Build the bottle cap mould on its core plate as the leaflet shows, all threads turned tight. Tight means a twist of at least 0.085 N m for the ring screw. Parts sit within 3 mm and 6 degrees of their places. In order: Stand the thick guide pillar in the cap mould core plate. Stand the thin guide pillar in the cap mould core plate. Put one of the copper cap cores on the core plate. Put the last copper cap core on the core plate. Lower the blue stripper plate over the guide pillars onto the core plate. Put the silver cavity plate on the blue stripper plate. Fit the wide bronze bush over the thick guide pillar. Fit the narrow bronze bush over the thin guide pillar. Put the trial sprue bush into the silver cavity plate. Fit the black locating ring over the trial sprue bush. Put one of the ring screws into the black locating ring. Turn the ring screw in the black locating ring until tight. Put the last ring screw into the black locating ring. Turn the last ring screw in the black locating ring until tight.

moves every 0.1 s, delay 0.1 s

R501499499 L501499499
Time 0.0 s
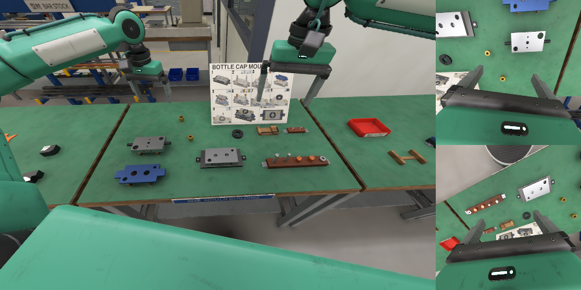C550 R543556335500600499401500517110e625513291 L442578371500600500401500517110e370537314

R503506499500499500500 L499500494500501500500
R506518500500498500500 L495502486500502500500
R511532501500496500500 L493505481500508500500
R515543501500495500500e513523501 L493510480500516500500
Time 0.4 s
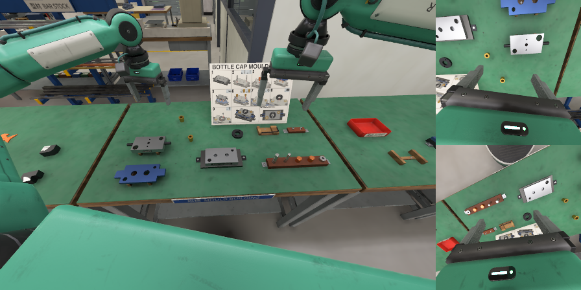C550 R545561335500600499401500515110e626515291 L441579368500600500402500520110e368537312

R517550502501494500500e516526499 L493515479500521500500
R517551502501494500500e514527500 L492518477500522500500
R517551502500494500500e513528500 L490521474500522500500
R517550502500494500500e512528499 L489524471500523500500
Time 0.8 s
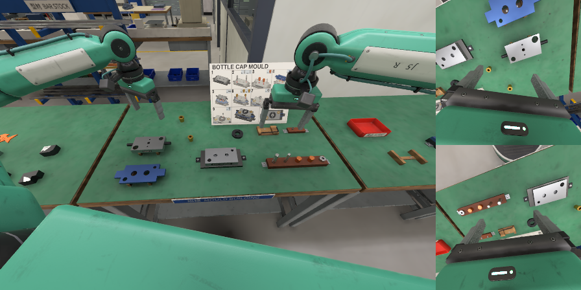C550 R552583337500600500400500506110e632525291 L437586359500600500412500548110e362542306

R517550502500494500500e511529499 L488527470500523500500
R517551502501494500486e510527498 L488527470500522500500
R514544502501495500500e507522499 L488527469500522500500
R511533502500496500463 L488527469500522500500
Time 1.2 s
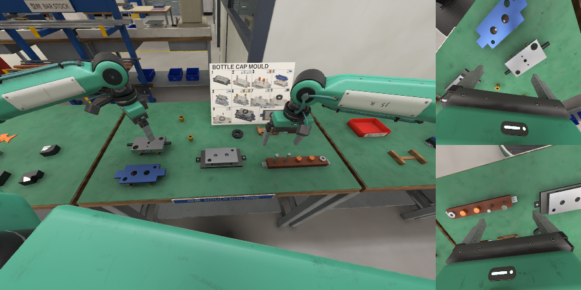C550 R559605338500600500400500497097e637537290 L432598347500600500433500575110e355548296

R507518501 L488526470500522500500
R503507499501499500471 L489526471500522500500
L490524474500522501500
R500499499500500500487 L491522477500522501497
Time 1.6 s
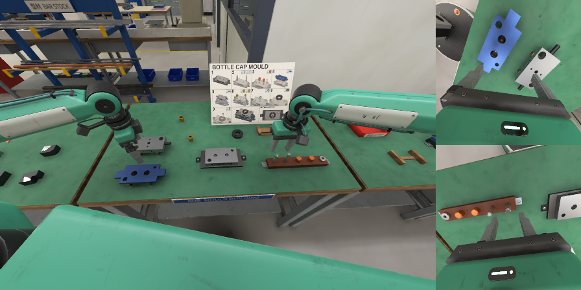C550 R561612339500600500400500494046e639542290 L426611333500600501466499594110e348554283

L492521479500520500500
L493522479500517500500
L494520483500512500500
L496516488500508500500
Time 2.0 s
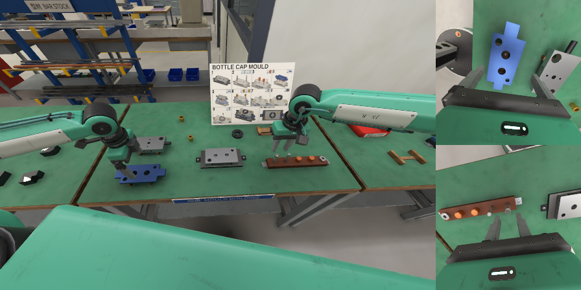C550 R561612339500600500400500494035e639542290 L423620326500600501489499599107e346556276

L498510493499504500500
L500504497500502500500
hold
hold
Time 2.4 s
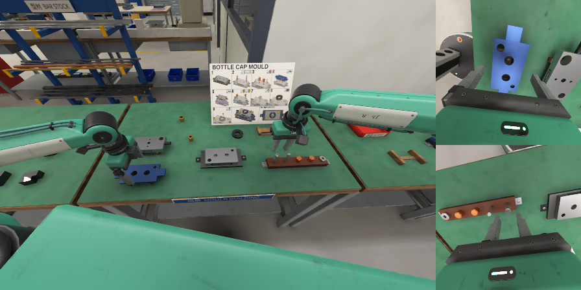C550 R561612339500600500400500494035e639542290 L422624324500600500495500600107e345557273

hold
hold
R501499498
R501498498 L501498499
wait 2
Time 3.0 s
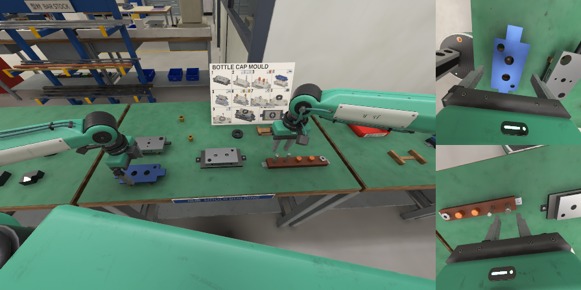C550 R561612339500600500400500494035e639542290 L422623324500600500495500600107e345557273

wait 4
R501511497
R501523495501500499500
R501528496 L501499499
R500526498
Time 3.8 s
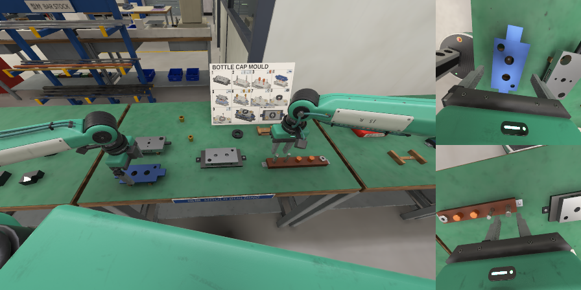C550 R561617338501600500400501494035e639544290 L422623324500600500495500600107e345557273

R500524499
R501519499e497507504
R501510499
hold
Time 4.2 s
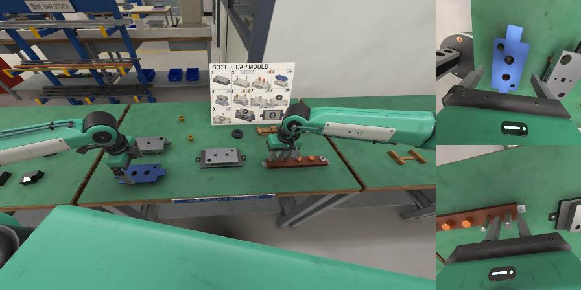C550 R561628338501600500400501494035e638549291 L422623324500600500495500600107e345557273

hold
R501500499500500500464
hold
hold
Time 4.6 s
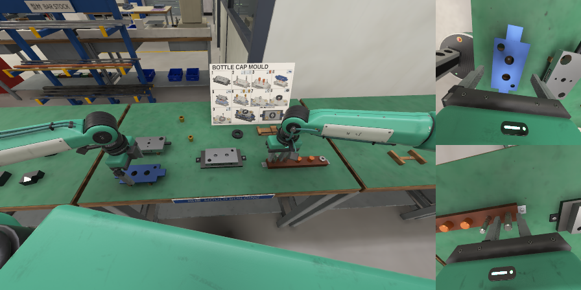C550 R561629338501600501400501494027e638549292 L422624324500600500495500600107e345557273

hold
hold
hold
R500490499
R499481499
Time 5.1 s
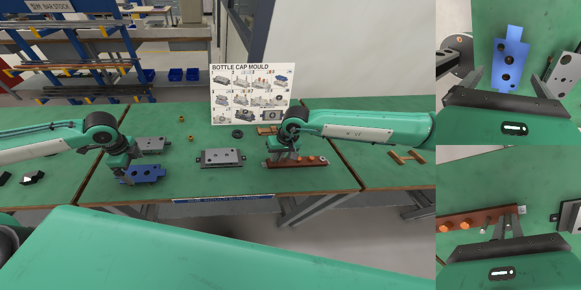C550 R561628338501600500400501495015e638549292 L422624324500600500495500600107e345557273

R494476499
R486477499
R470483499
R456490499e470493528
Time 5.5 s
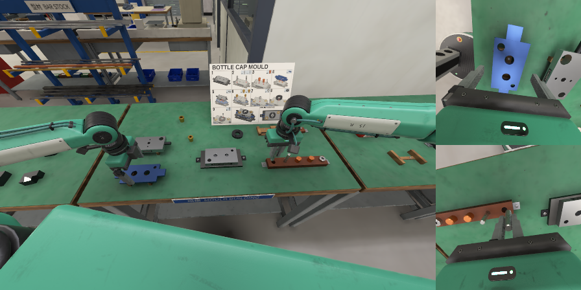C550 R557619338501600501400501495015e637546293 L422624324500600500495500600107e345557273

R450495500e462493532
R449496500e462495530
R449495499e459499529
R450495499
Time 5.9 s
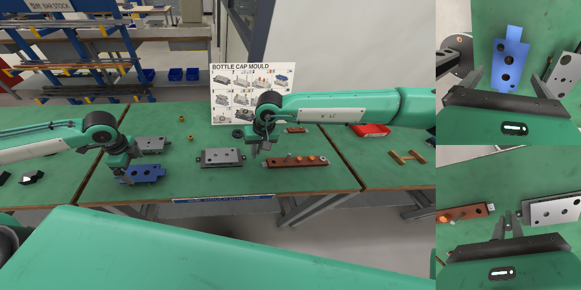C550 R535617338502600500400502494015e623542305 L422623324500600500495500600107e345557273

R451496499
R450496499
R450496499
R451496499
